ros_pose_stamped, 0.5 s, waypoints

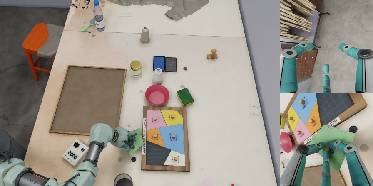R 245 -714 830, 25 -46 -85, -40 75 -52, 11, tips 0 -12 146, 13 7 146, -12 6 146. L 343 568 889, 28 74 -61, 70 -59 -40, 73, tips 0 45 146, 39 -22 146, -39 -22 146. Base. Camera -195 -795 1987, 52 4 -85, 7 -100 -1
right_pose: {position: {x: 0.2452, y: -0.7140, z: 0.8299}, orientation: {x: -0.234, y: 0.933, z: -0.263, w: 0.068}}
right_gripper: {position: 0.0113}
right_thumb: {thumb_x: 0.0000, thumb_y: -0.0123, thumb_z: 0.1457}
right_index: {index_x: 0.0130, index_y: 0.0070, index_z: 0.1459}
right_middle: {middle_x: -0.0124, middle_y: 0.0063, middle_z: 0.1462}
left_pose: {position: {x: 0.3433, y: 0.5680, z: 0.8890}, orientation: {x: -0.846, y: -0.302, z: -0.284, w: 0.336}}
left_gripper: {position: 0.0732}
left_thumb: {thumb_x: 0.0000, thumb_y: 0.0445, thumb_z: 0.1465}
left_index: {index_x: 0.0389, index_y: -0.0222, index_z: 0.1465}
left_middle: {middle_x: -0.0386, middle_y: -0.0223, middle_z: 0.1464}
base: {forward: 0.0000, left: 0.0000, turn_left: 0.000}

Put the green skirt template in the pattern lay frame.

right_pose: {position: {x: 0.2091, y: -0.8140, z: 0.8271}, orientation: {x: 0.065, y: 0.959, z: -0.274, w: -0.019}}
right_gripper: {position: 0.0000}
right_thumb: {thumb_x: 0.0000, thumb_y: -0.0050, thumb_z: 0.1423}
right_index: {index_x: 0.0016, index_y: 0.0012, index_z: 0.1395}
right_middle: {middle_x: -0.0002, middle_y: 0.0005, middle_z: 0.1397}
left_pose: {position: {x: 0.3428, y: 0.5681, z: 0.8893}, orientation: {x: -0.846, y: -0.302, z: -0.284, w: 0.336}}
base: {forward: -0.0008, left: -0.0001, turn_left: 0.000}
